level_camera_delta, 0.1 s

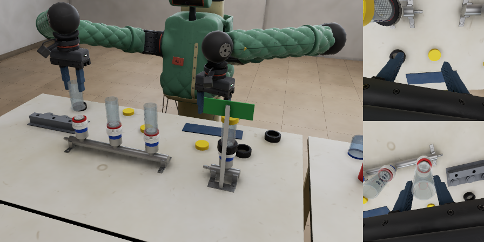R -335 379 927, -1 100 0, -95 -1 32, 39. L 101 444 877, -1 100 -1, -84 0 54, 75. Base. Camera 612, 0 48 88, 100 -1 0

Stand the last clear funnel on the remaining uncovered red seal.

R499500500500500500488 L551544510500519499500 B500500500
